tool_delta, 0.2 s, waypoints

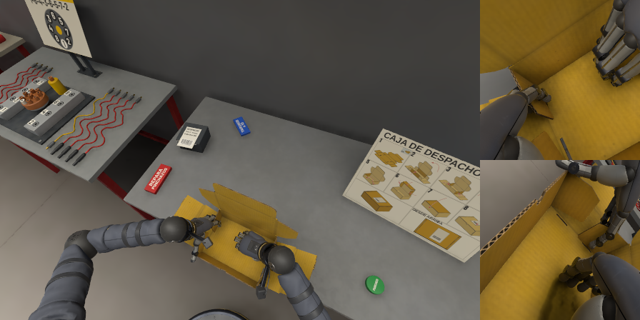R -31 886 197, 7 98 17, -89 -1 45, 85, tips 13 -3 124, 20 97 125, 4 96 125, -13 98 122, -28 96 107. L -193 863 224, -4 94 -33, -43 -32 -84, 96, tips 15 33 110, 22 -126 110, 2 -127 111, -12 -126 108, -29 -120 89. Base. Camera 1702, -7 83 55, 100 8 0

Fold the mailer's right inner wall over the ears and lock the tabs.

R502498512501501500498t502503500i502500500m500500500r500500500l500502499 L500495502503501501500t500496504i499511509m502513510r500511509l501512510 B500500500
